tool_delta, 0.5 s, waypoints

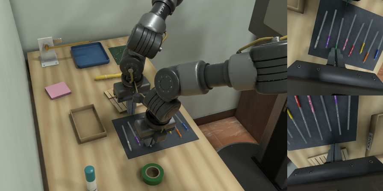R -30 695 782, -4 100 7, -91 -1 -42, 1. L 31 704 647, -12 96 25, 91 0 43, 4. Camera 721, 1 63 78, 100 -2 0

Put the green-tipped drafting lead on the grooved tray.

R403493499501501499499 L500500500500500500501
